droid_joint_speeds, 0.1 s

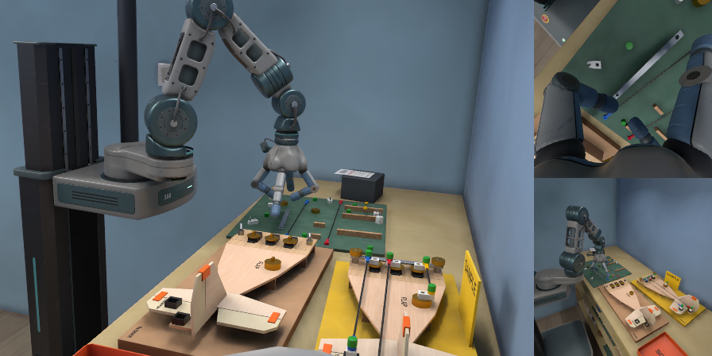R joints 23 -61 12 132 0 37 28, 440 109 867, 0 0 -100, 99 17 0, 27, tips 0 -22 128, 124 0 138, 0 25 128, -124 0 138. Torso joints 576. Base. Camera 848 -1126 1254, -34 91 -24, 93 35 4

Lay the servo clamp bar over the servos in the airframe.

[-0.24, -0.04, 0.20, -0.06, 0.01, -0.12, 0.19, 0.86, 0.000, 0.007, -0.010, 0.000, 0.000, 0.000, 0.000, 0.000, 0.000, 0.000, 0.000, 0.000, 0.000, 0.000, 0.000, 0.00]
